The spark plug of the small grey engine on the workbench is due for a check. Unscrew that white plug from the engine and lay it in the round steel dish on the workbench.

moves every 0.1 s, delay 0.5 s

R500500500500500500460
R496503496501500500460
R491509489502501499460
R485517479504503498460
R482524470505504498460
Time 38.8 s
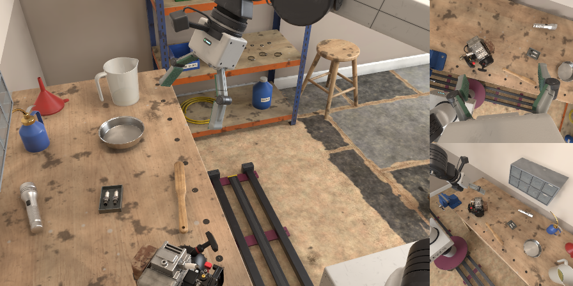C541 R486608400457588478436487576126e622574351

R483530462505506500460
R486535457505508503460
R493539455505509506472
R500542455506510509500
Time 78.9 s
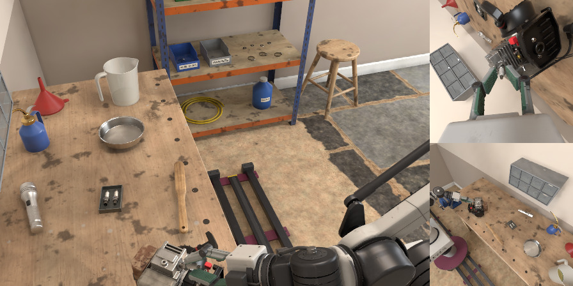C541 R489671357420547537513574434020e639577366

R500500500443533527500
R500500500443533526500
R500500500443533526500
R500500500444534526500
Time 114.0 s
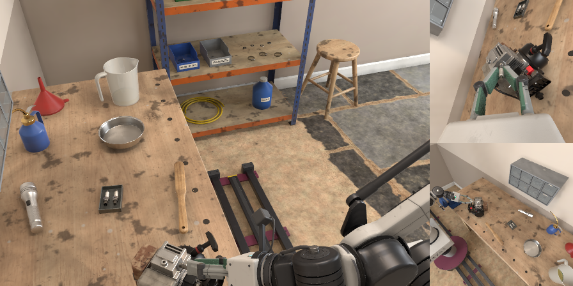C541 R490670356420547537558542570010e640578367

R500500500538477482500
hold
hold
hold
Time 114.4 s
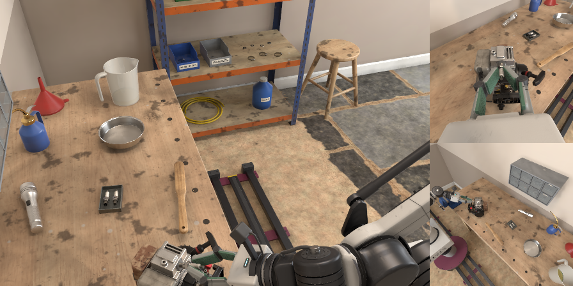C541 R490670356420548537525470592010e641578367

hold
R503499499501500500500
R506496497
R511492495502499499500
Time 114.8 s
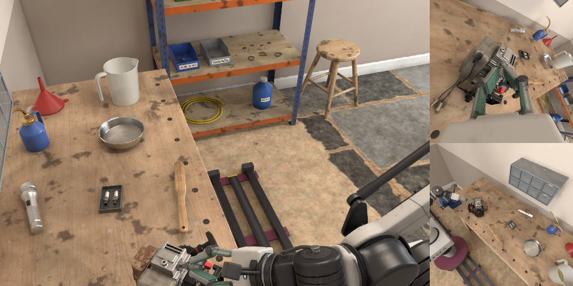C541 R490670356420548537495433574010e641578367

R513487495502499499500
R511478501
R506470509499501501500
R495467526495505502500
R484471541491509504500
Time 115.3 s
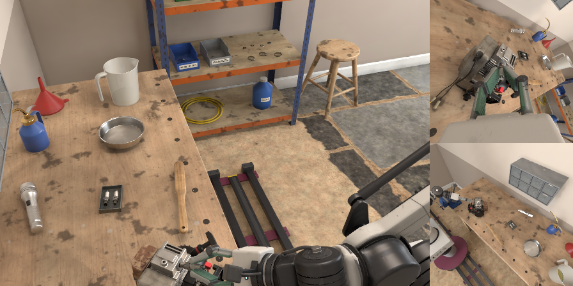C541 R491669356420547538494432573010e643579368

R474479552488511506500
R470487557486513507500
R469493559486513507500
R468498560486513507500
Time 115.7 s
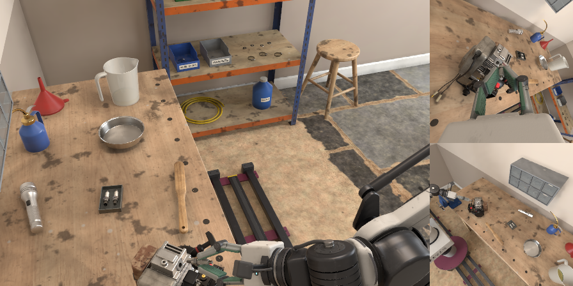C541 R494662356421548538493432573010e654583371

R468502560487513507500
R468504560487513507500
R469507561487513506500
R469508561487513506500
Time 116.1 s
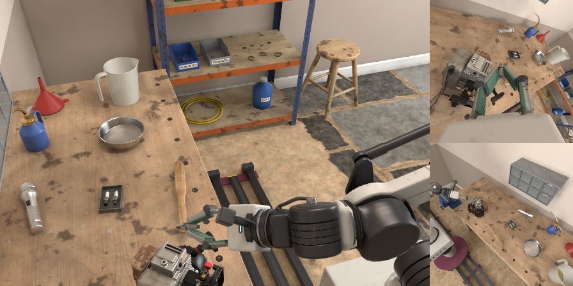C541 R486655373423549540507443582010e651581360

R470510561488513506500
R470510560489512506500
R470512560491511505500
R470512560491511505500
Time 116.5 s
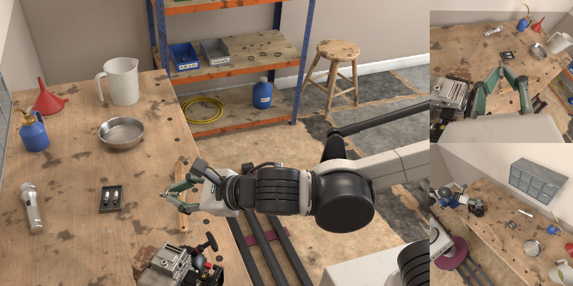C541 R475655394425550544523458588010e635576354

R470514560492510504500
R471514560492510504500
R472515559493509504500
R472516559494509504500
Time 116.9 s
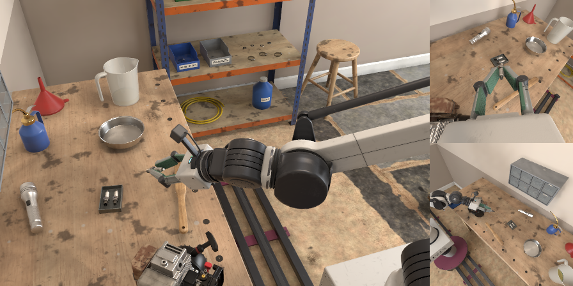C541 R465658414428551547538473588010e617574355

R473517559495508503500
R473517560495508502500
R473518559495507502500
R473519559496507502500
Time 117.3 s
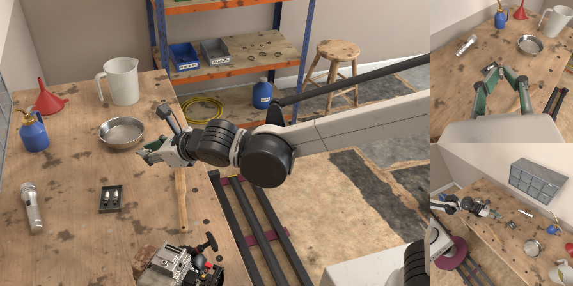C541 R455662435431553550550484585010e599574362

R473521558497506502500
R474523557497506502500
R474525556497506501500
R475527556498506501500
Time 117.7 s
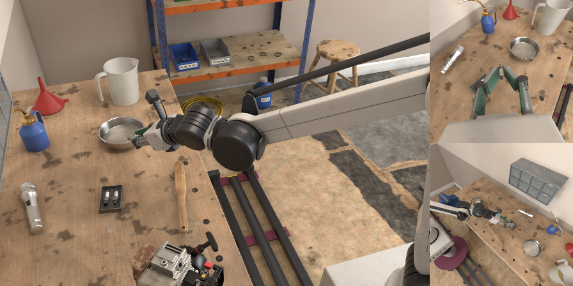C541 R445668455434554553558491581010e583578372

R475529555498505501500
R477532552498504501500
R480533547498504501500
R483533539
